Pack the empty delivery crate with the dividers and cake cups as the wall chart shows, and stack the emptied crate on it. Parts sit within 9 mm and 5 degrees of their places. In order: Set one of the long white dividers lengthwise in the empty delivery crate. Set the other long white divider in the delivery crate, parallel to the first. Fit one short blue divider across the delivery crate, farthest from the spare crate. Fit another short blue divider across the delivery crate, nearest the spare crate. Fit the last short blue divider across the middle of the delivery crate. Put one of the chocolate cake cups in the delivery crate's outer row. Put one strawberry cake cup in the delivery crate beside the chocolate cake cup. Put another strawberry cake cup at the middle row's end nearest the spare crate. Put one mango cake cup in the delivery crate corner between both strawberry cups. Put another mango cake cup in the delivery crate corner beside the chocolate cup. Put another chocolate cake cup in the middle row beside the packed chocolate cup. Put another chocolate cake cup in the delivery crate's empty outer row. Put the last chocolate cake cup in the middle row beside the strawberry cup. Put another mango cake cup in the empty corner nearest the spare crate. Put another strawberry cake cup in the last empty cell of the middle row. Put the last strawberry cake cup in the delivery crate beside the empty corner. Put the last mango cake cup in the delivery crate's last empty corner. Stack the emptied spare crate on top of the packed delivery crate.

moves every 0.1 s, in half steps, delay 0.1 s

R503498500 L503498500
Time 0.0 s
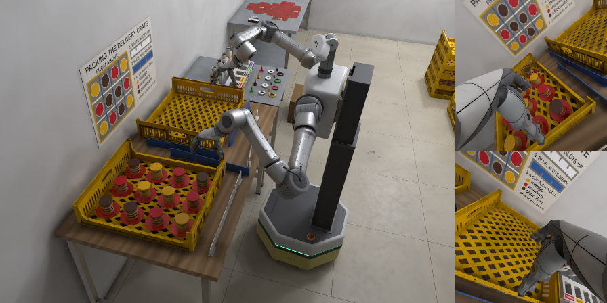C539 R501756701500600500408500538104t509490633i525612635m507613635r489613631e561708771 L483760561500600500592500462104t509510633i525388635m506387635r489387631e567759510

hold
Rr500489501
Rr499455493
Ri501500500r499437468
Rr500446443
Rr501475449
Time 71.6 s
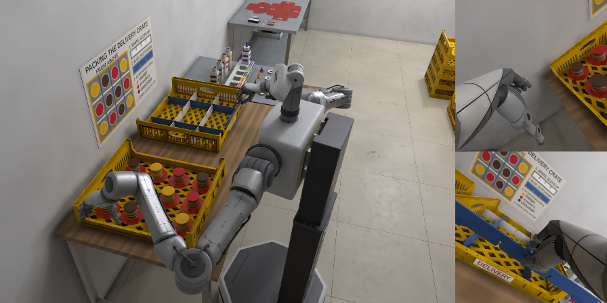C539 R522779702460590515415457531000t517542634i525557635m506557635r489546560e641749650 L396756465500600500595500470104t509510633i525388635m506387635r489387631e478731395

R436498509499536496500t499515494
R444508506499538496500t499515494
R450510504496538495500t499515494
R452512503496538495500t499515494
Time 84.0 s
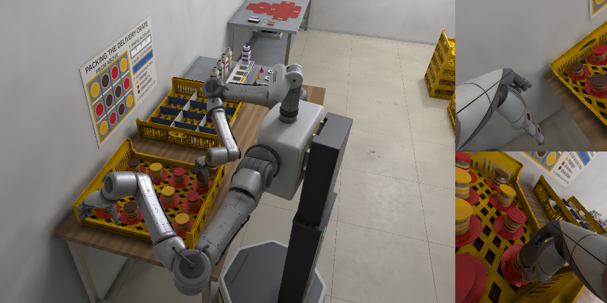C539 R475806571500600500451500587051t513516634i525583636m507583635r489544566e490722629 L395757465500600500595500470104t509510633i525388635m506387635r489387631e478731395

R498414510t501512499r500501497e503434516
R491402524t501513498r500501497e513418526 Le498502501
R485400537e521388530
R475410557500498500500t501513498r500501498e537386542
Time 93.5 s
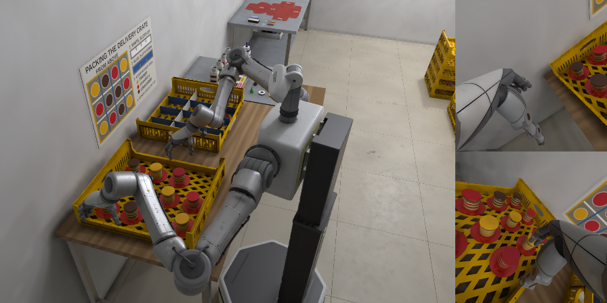C539 R448789582501600501402501482079t511503634i526599636m507598635r489544571e513707658 L395757465500600500595500470104t509510633i525388635m506387635r489387631e478732395

R497548484e482548486
R500530497e496528495
R503512500e499512498
hold
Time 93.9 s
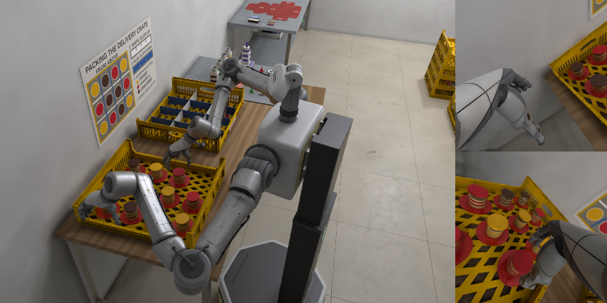C539 R447798578501600500402501481079t511503634i526599636m507598635r489544571e511714656 L395756465500600500595500469104t509510633i525388635m506387635r489387631e479731395

R504500502
hold
hold
hold
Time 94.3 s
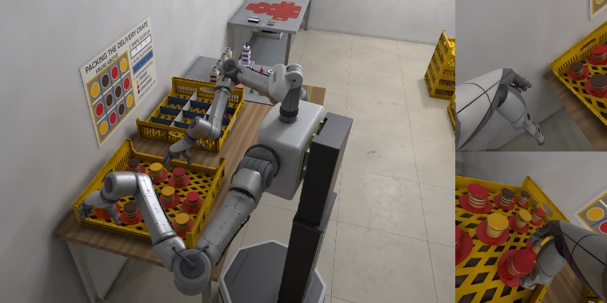C539 R447798578500600500402500481079t511503634i526599636m507598635r489544571e511714656 L396757465500600500595500470104t509510633i525388635m506387635r489387631e478732395

R504498502
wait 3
R500510503500498500500t501503500i500497500m500497500
R500522503t501505500i500496500m500495500
R501534502i500496500
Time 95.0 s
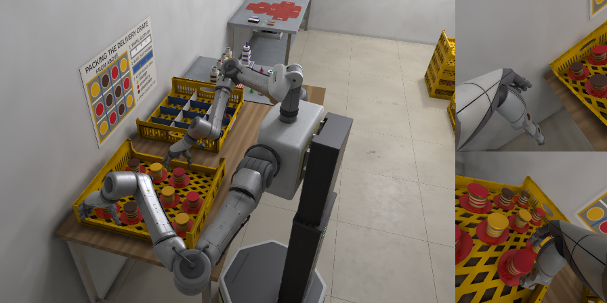C539 R447800579501600500402501480076t511505634i526597636m507597635r489544571e511716657 L396757465500600500595500470104t509510633i525388635m506387635r489387631e478732395

R501538502t501505500i500496500m500495500
R503534503t501505500i500496500m500495500
R503524500500500503500i500496500m500495500
R503514500t501504500i500496500m500495500
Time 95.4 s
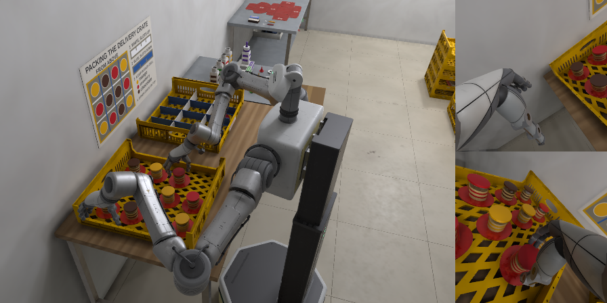C539 R447807579501600500402501480064t512511634i526592636m507590636r489544571e512723656 L395757465500600500595500470104t509510633i525388635m506387635r489387631e478732395

Rt501505500i500495500m500495500
Ri500495500m500495500
Rt501504500i500495500m500495500
Rt500499500i500495500m500495500
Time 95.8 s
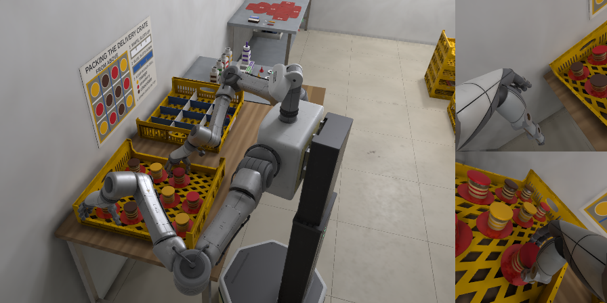C539 R447809579500600500402500480054t513515634i526586636m507585636r489544571e512724656 L395757465500600500595500470104t509510633i525388635m506387635r489387631e478732395

Ri500495500m500500499
Ri500495500
Rt500502500i500499500m500499500
Rt501507500i500498500m500496500r500500499
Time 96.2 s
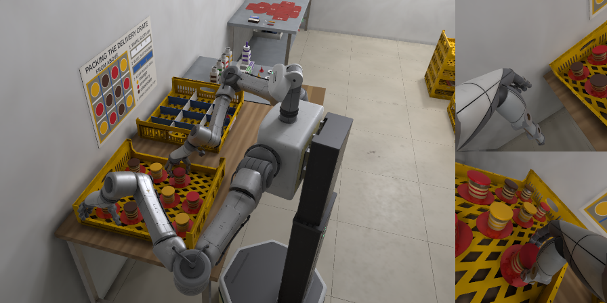C539 R447809579500600500402500480053t512513634i526582636m507583635r489544571e512724656 L395757465500600500595500470104t509510633i525388635m506387635r489387631e478732395

Rt501512499i499496499m500494499r500500497
R503496500t501513499i499495499m500494499
R503484500t501512499i499494499r500500497e495482497
R501466502t501513499i500493499m500493499r500500497
R502438506t501512499r500500497
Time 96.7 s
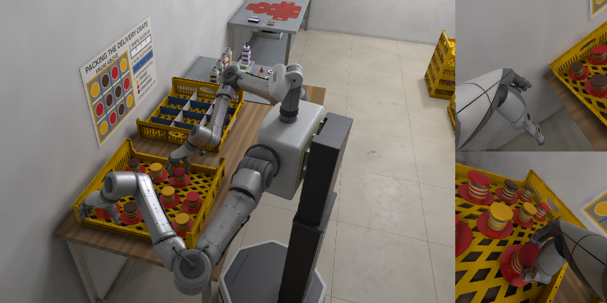C539 R447808579500600500402500480051t513515634i525582635m507582635r489544568e512722656 L395757465500600500595500470104t509510633i525388635m506387635r489387631e478732395

R506418513t501512498r500500497
R514408531t501513498i499494499r500501497e525416523
R522408550502502499500t501513498r500501497e541408528
R528420568t501513499r500501497e560418535
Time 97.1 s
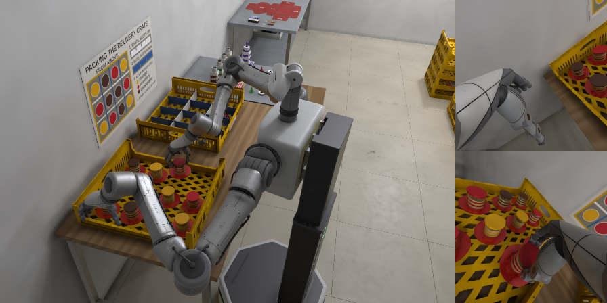C539 R448790583499600500402499480050t513515634i526582635m507582636r489544564e518704661 L395757465500600500595500469104t509510633i525388635m506387635r489387631e478732395

R533436583500504500500t501512499e578434543
R538456597t501512499r500501498e589450544
R539470602500504500500t501513499e595462541
R540482603499504498500t501513499r500502499e593472533
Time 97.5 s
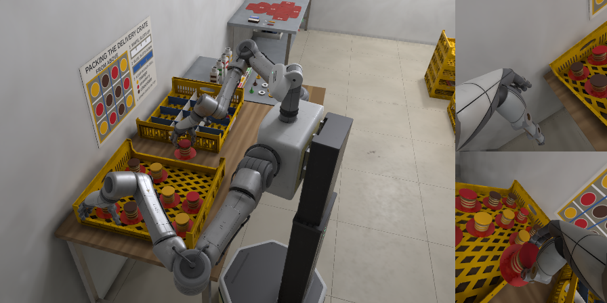C539 R455778602499600500402499482051t513515634i526582635m507582636r489545561e537693671 L396756465500600500595500469104t509510633i525388635m506387635r489387631e478732395

R540488603500506497500t501513499e592474528
R540490603t501513498e589476523
R540492603500504500500t501513498e585478515
R540492603500504500500t501513498e580478509
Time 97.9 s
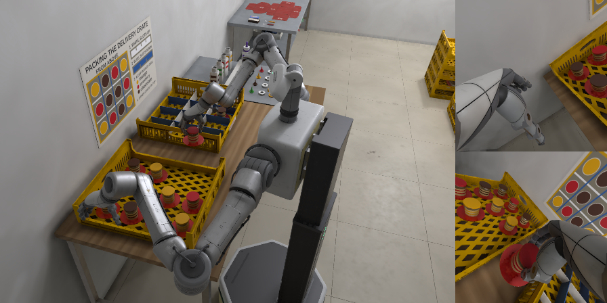C539 R464776624500600500401500486050t513515634i526582635m507582636r489547560e557688676 L395757465500600500595500469104t509510633i525388635m506387635r489387631e478732395

R542492605502504499500t501513499e576478505
R542490605502504499500t501513499e569476500
R542490602500506500500t501513499e563476495
R540490603t501513499e556476494
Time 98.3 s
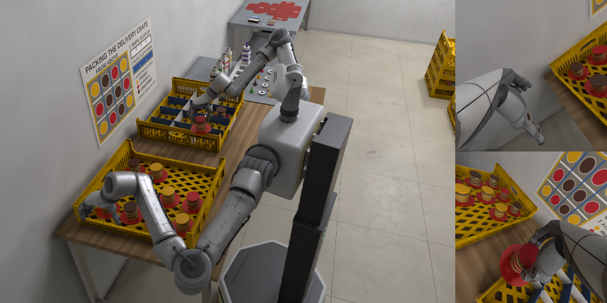C539 R472774646500600500401500489050t513515634i526582635m507582636r489547560e574683676 L396756465500600500595500469104t509510633i525388635m506387635r489387631e478732395

R540492603503504500500t501513499e550484493
R539496602503504500500t501513498e544494496
R539504602502506499500t501513498e538506498
R538520597t501513498e523510501
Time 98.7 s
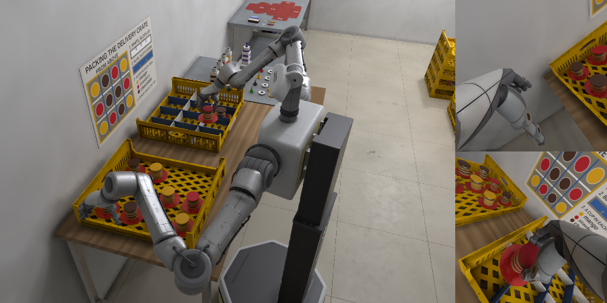C539 R480773668500600500400500492050t513515634i526582635m507582636r489547560e584682675 L396756465500600500595500470104t509510633i525388635m506387635r489387631e478732395

R535540589502502499500t501513499
R527558567502502499500t501513499
R520570544t501513499e484536512
R511560522t501513499
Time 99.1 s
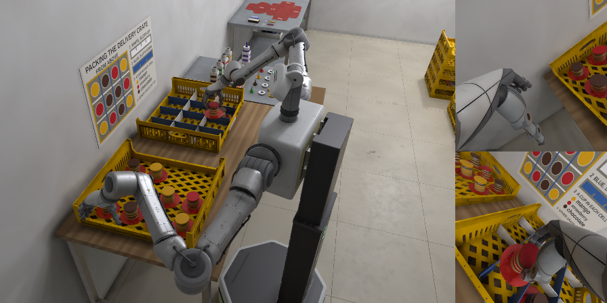C539 R486783685500600500400500494050t513515634i526582635m507582636r489547560e584686677 L396756465500600500595500470104t509510633i525388635m506387635r489387631e478732395

R507540508t501513499
R502518499t501513498
R502504499t501513498
Rt501513498
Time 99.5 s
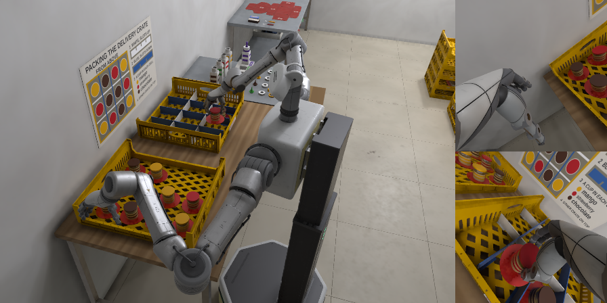C539 R487791687501600500400501494050t513515634i526582635m507582636r489547560e583689678 L396756465500600500595500470104t509510633i525388635m506387635r489387631e478732395

Rt501513499
Rt501513499
Rt501513499
R500498497t501513499
Rt501513499
Rt501513498
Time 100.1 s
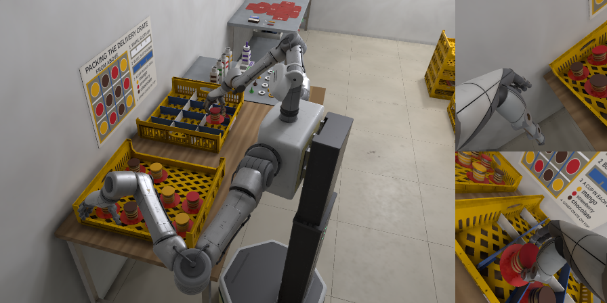C539 R487791687501600500400501494050t513515634i526582635m507582636r489547560e583690678 L396756465500600500595500470104t509510633i525388635m506387635r489387631e478732395

Rt501513498
Rt501513498
Rt501513499
R502502499t501513499
R503512500498500501500t501513499
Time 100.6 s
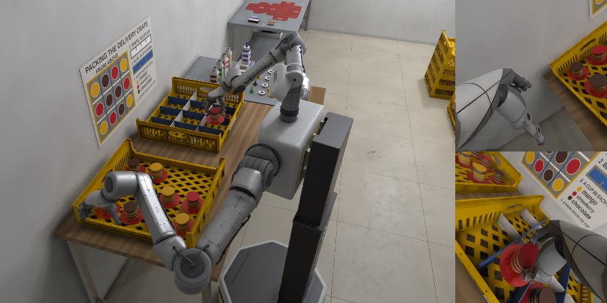C539 R487791687501600500400501494050t513515634i526582635m507582636r489547560e583690678 L396756465500600500595500470104t509510633i525388635m506387635r489387631e478732395

R503530500t501513499
R503548500t501513499m499493498
R502554499t501513499
R501552502500502503500t501513498
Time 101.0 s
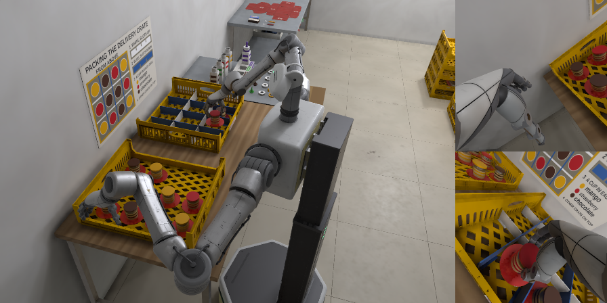C539 R487798687500600500400500494050t513515634i526582635m507582636r489547560e581693679 L396756465500600500595500470104t509510633i525388635m506387635r489387631e478732395

R503544500t501513498
R504532499t501513498
R502516499t501513498
R502506499t500513499
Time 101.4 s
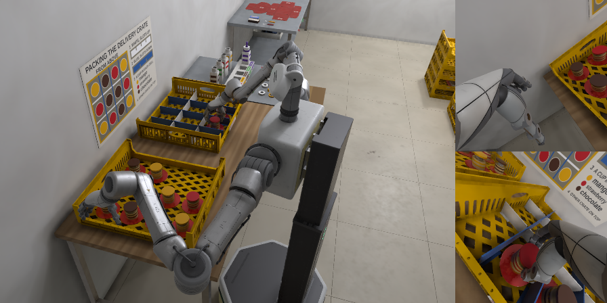C539 R487808687500600499400500495050t513515634i526582635m506581635r489547560e580703680 L396756465500600500595500470104t509510633i525388635m506387635r489387631e478732395

Rt500513499
Rt500513499
Rt500513498
Rt500507499i500497499m500497499
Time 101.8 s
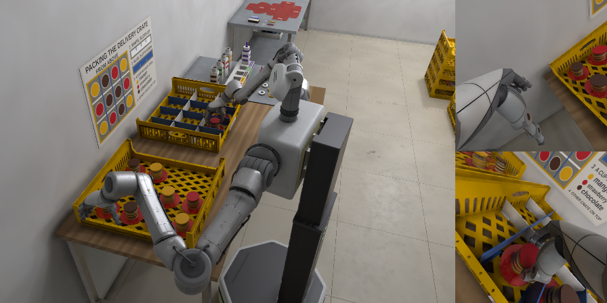C539 R487808687499600500400499495050t513515634i526582635m506581635r489547560e581703680 L396756465500600500595500470104t509510633i525388635m506387635r489387631e478732395

R502500499t500500499i500499500m500499500
Rt500499500i500501500m500501500
hold
Rt500500501i500502500m500501500
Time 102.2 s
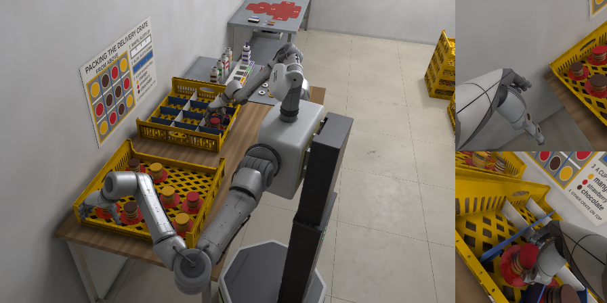C539 R487809687499600500400499495054t512513634i526583635m506583635r489547560e581704680 L396756465500600500595500470104t509510633i525388635m506387635r489387631e478732395

Rt500499500m500502500
R502490499t499496500i500505500m500505500
R502474499t499493500i500509500m500510500r500498505
R502452499t499492500i500512500m500512500
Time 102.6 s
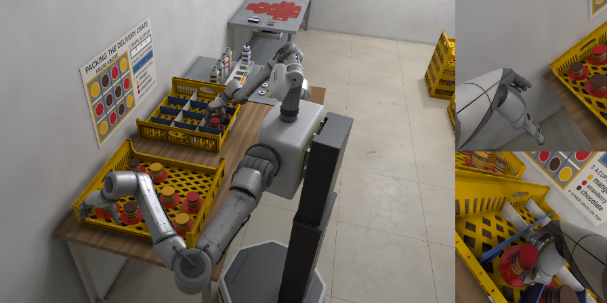C539 R487806687499600500400499495063t512509634i526588635m506588635r489546561e581702680 L396756465500600500595500470104t509510633i525388635m506387635r489387631e478732395

R500430494t499493500i500511500m500511500r500499506
R497414481500498500500t499496500r500499506e505436488
R491406463t500499500r500499505e509442486
R482416441500496497500r500499504
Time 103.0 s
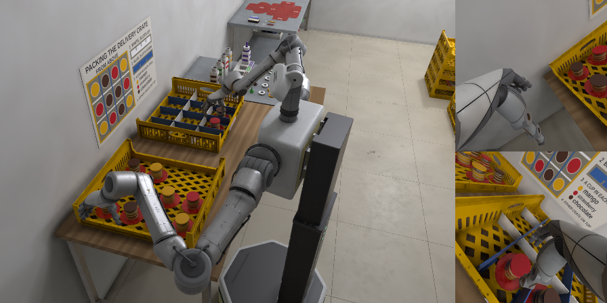C539 R486792685499600500400499494080t511502634i526598635m506598635r489545568e583692678 L396757465500600500595500470104t509510633i525388635m506387635r489387631e478732395

R475436421500494497500r500499502
R471460406500492500500
R467480399498492501500
R467496396498490501500
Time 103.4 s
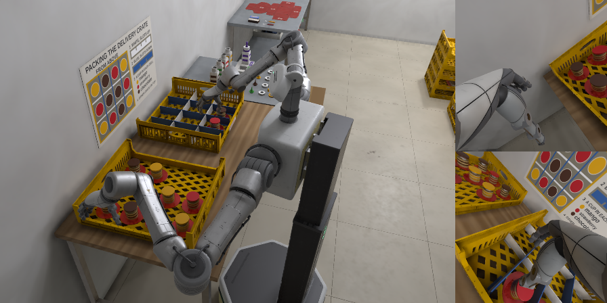C539 R480780668499600501401499490079t511503634i526599635m506599635r489543571e584687677 L396757465500600500595500470104t509510633i525388635m506387635r489387631e478732395

R467506396500488500500
R467512396499488498500
R467512396497488500500e432524504
R467512396498488501500e430526503
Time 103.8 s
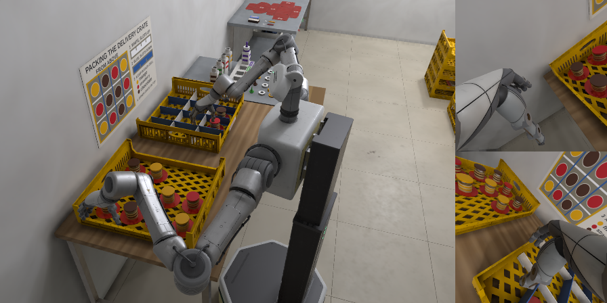C539 R472782642500600500402500481079t511503634i526599635m506599635r489543571e571694679 L396756465500600500595500470104t509510633i525388635m506387635r489387631e478732395

R468512397500488503500e426532498
R468512397498488501500
R467512399500488500500
R467512399500488500500
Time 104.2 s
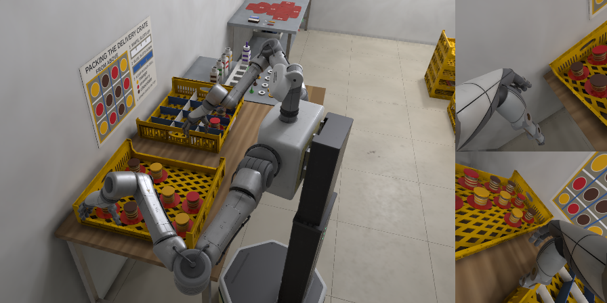C539 R464785620500600500404500472079t511503634i526599635m506599635r489543571e554700678 L396757465500600500595500470104t509510633i525388635m506387635r489387631e478732395

R468512397498490501500
R468512397498490501500e408528472
R468512397500488500500e406528463
R468512397500488500500e409528460
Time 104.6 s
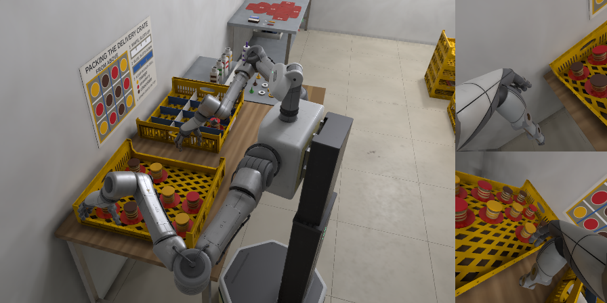C539 R457787598500600500407501464079t511503634i526599635m506599635r489543571e534707671 L395756465500600500595500470104t509510633i525388635m506387635r489387631e478732395

R470512399498488501500e414528453
R468508400500488503500
R470512399500488500500
R468510397498488501500
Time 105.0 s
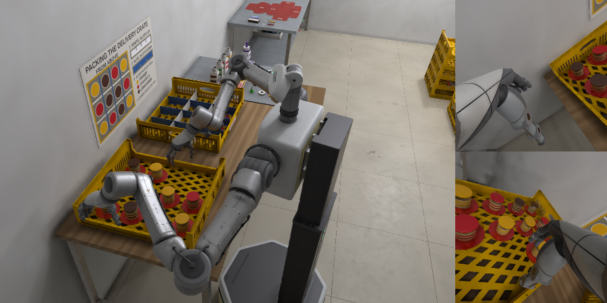C539 R450791576501600501410501456079t511503634i526599635m506599635r489543571e515712660 L396757465500600500595500470104t509510633i525388635m506387635r489387631e478732395

R468510397498488501500e422520430
R468512400498490501500
R468512400500490503500
R470510399500490503500
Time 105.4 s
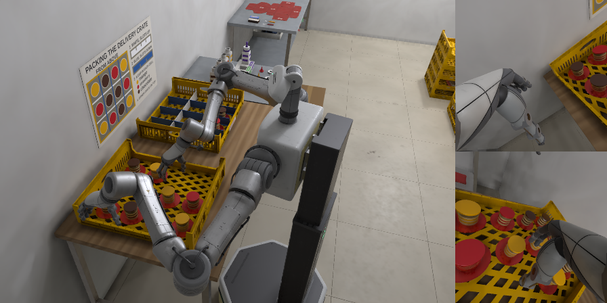C539 R442793554501600500414501449079t511503634i526599635m506599635r489543571e500717644 L395757465500600500595500470104t509510633i525388635m506387635r489387631e478732395

R470510399498490501500e440516411
R468510397498492501500e445508407
R467510399498492501500e451512405
R469512405
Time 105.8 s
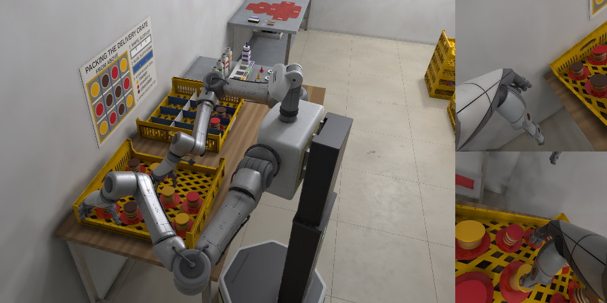C539 R435796531501600500418501443079t511503634i526599635m506599635r489543571e488719625 L396757465500600500595500470104t509510633i525388635m506387635r489387631e478732395

R471508413500496503500
R478506429500498503500
R485504449
R492502473
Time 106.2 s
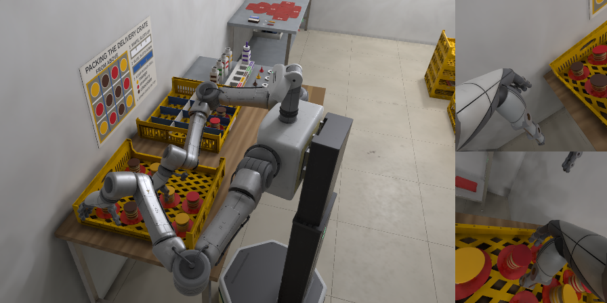C539 R429798516501600501419501442079t511503634i526599635m506599635r489543571e483722610 L395757465500600500595500470104t509510633i525388635m506387635r489387631e478732395

R498498491
hold
hold
hold
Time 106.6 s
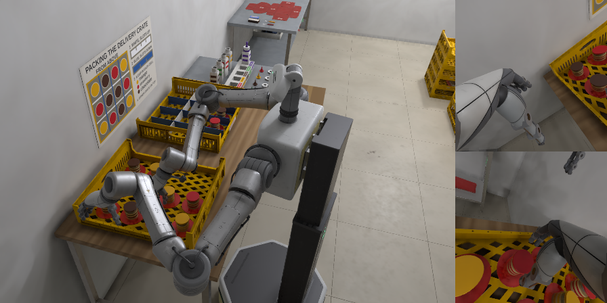C539 R429798514500600500418500442079t511503634i526599635m506599635r489543571e483723608 L395757465500600500595500470104t509510633i525388635m506387635r489387631e478732395

hold
hold
R503498503
hold
R504498502
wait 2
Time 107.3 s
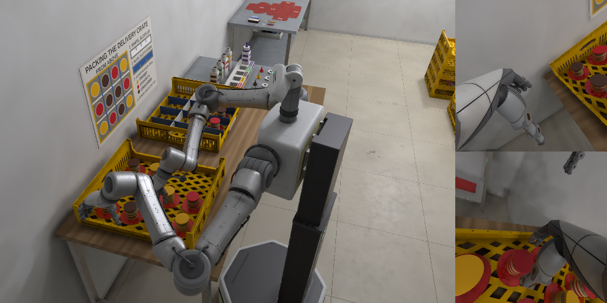C539 R429798514500600500418500442079t511503634i526599635m506599635r489543571e483723609 L395757465500600500595500470104t509510633i525388635m506387635r489387631e478732395

R501508502t500501500i500498500m500498500
R501520502t501504500i500495500m500495500
R501532502i500495500
R503540500t501505500i500495500m500495500e502528490
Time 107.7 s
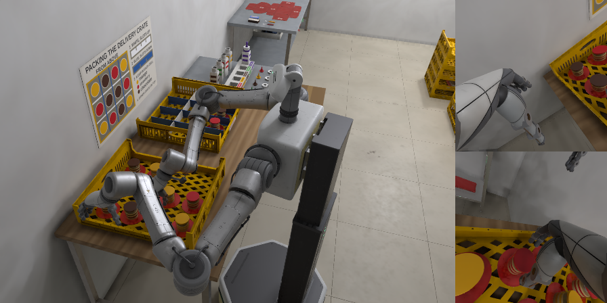C539 R429803515500600500418500442072t511506634i526595635m506595635r489543571e483726608 L395757465500600500595500470104t509510633i525388635m506387635r489387631e478732395

R503536500t501504500i500495500m500495500e502524490
R503524500t501504500i500495500m500495500
R504512502t501504500i500495500m500495500
Rt501505500i500495500m500495500
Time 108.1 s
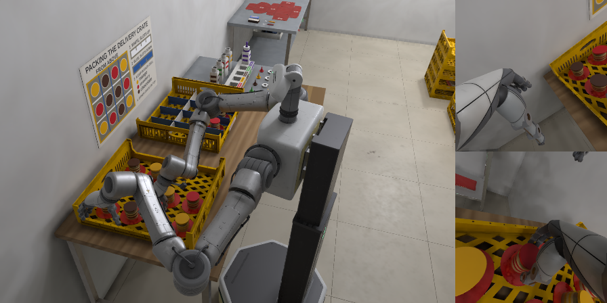C539 R429809514500600500418500442062t512511634i526589635m506589636r489543571e483730607 L395757465500600500595500470104t509510633i525388635m506387635r489387631e478732395

Rt501505500i500495500m500495500
Rt501504500i500495500m501495500
Rt501504500i500495500m501495500
Rt500499500i500499500m500499500
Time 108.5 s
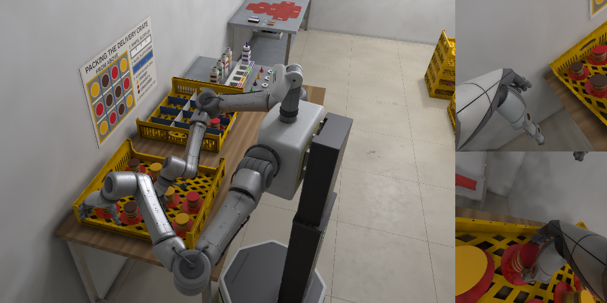C539 R429809515500600500418500442053t513515634i526583635m507584636r489543571e484730607 L395757465500600500595500470104t509510633i525388635m506387635r489387631e478732395

Rt500504500i499499500m500498499
Rt501510500i499497500m500497499r500500497
Rt501513499i499495500m500495499
Rt501512499r500500497
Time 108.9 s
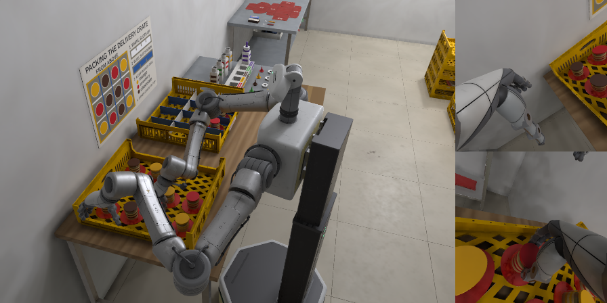C539 R429809515500600500418500442051t513516634i525584636m507584635r489543569e484730607 L395757465500600500595500470104t509510633i525388635m506387635r489387631e478732395

R503496500t501512499i500493499m500493499r500500497
R501482502t501512499r500500497
R503464503t501512498r500500497
R504438510t501513498r500501497
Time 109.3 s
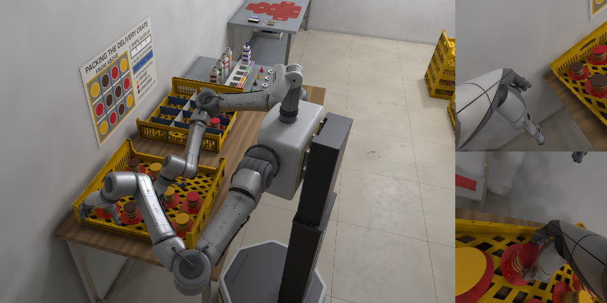C539 R429805515500600500418500442051t513516634i526583636m507583636r489543566e483728608 L395757465500600500595500470104t509510633i525388635m506387635r489387631e478732395

R506420522500502500500t501513498r500501497e498434525
R507412544500504500500t501513498r500501497
R508420570500508500500t501513498r500501497
R510438593499512498500t501513498
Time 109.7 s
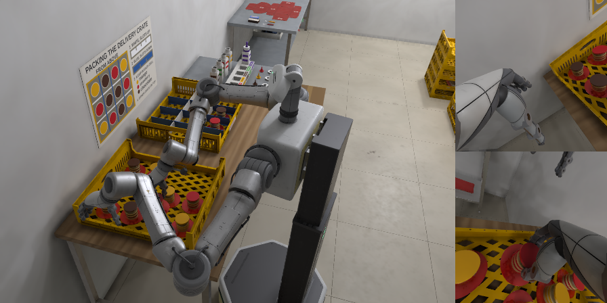C539 R429788524499600500417500445051t513516634i526583636m507583636r489545562e485715618 L395757465500600500595500469104t509510633i525388635m506387635r489387631e478732395

R513460606499516498500t501513499r500501499e535464582
R513476611502518499500t501512499r500502499
R513486611502520499500t501512499
R513490611500522497500t501513498
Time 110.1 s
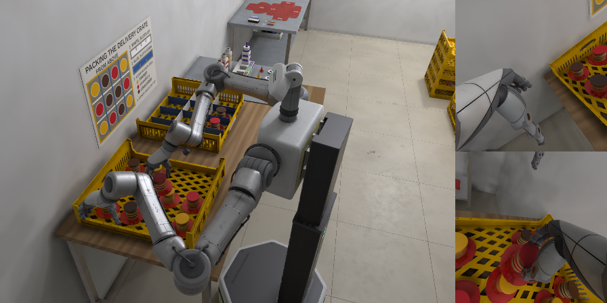C539 R431782544500600500411500454051t513516634i526583636m507583636r489546560e491710631 L396756465500600500595500469104t509510633i525388635m506387635r489387631e478731395

R514490613500522500500t501513498e552490571
R514490613500522500500e555488569
R514490613502522499500e556484563
R514488613502522499500e557482559
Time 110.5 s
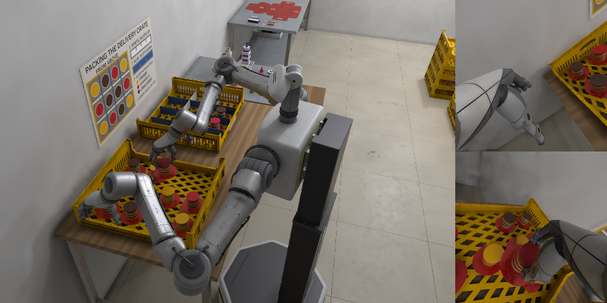C539 R434781567500600499405499469051t513516634i526583636m507583636r489547560e503708648 L395757465500600500595500470104t509510633i525388635m506387635r489387631e478732395

R514490613502522499500e560484556
R513490611500524500500e562488552
R513490611500524500500
R511488613502522499500
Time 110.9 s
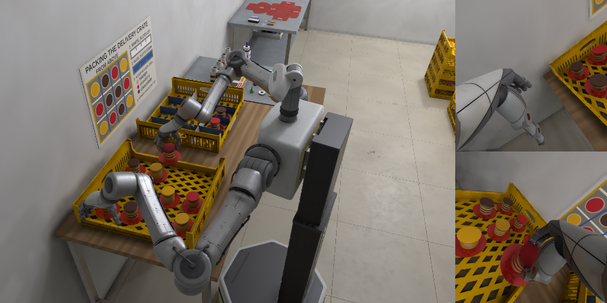C539 R436779592500600499401499486051t513516634i526583636m507583636r489547560e516705660 L396757465500600500595500469104t509510633i525388635m506387635r489387631e479732395

R513488611502522499500
R513488611500522500500e556486530
R513488611500522500500e558482529
R513488611500522500500e552484523
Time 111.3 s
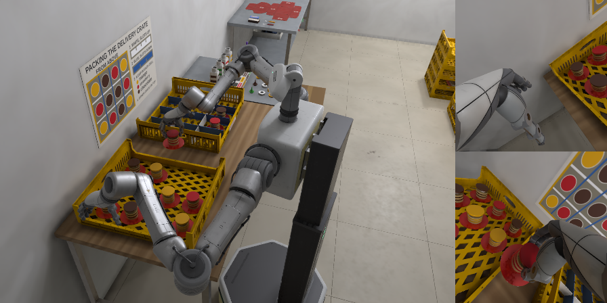C539 R438776619500600499400500504051t513516634i526583636m507583636r489547560e533702671 L396757465500600500595500469104t509510633i525388635m506387635r489387631e479732395

R514488613502522499500e550486520
R514490613503522500500e548488519
R513490611501522502500e542488514
R513490611500520500500
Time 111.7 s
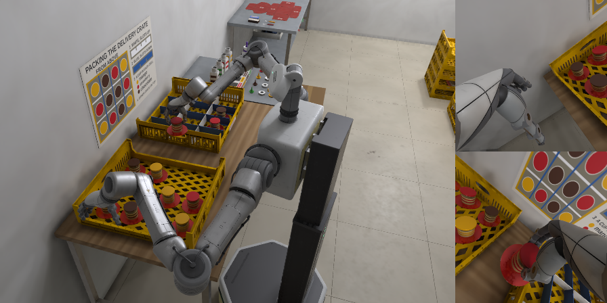C539 R441774643500600499402500521051t513516634i526583636m507583636r489547560e544699675 L395756465500600500595500469104t509510633i525388635m506387635r489387631e479732395

R511492610500520500500
R513512606500518500500
R511536594503514500500
R509562561503508500500
